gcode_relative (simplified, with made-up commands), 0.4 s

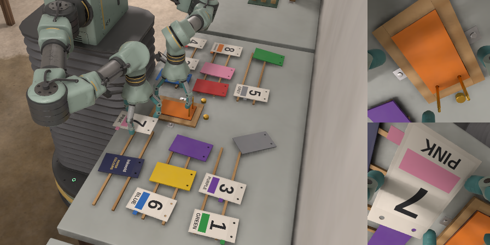R 313 -292 92, 1 0 -100, -1 100 0, 95, tips 0 -62 146, 45 27 147, -45 27 147. L 384 -138 79, 0 -1 -100, 0 100 -1, 109, tips 0 67 146, 52 -31 147, -52 -30 147. Base. Camera 717 -1149 968, -21 69 -69, 95 30 2

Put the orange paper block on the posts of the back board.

T1 G91 G1 X0.2 Y0.3 Z0.0 A0.0 B0.0 C0.0 S91.8
T2 G91 G1 X18.1 Y90.2 Z1.7 A0.0 B0.0 C0.0 S111.9
T2 M100 (thumb) 0.0 -3.1 0.1
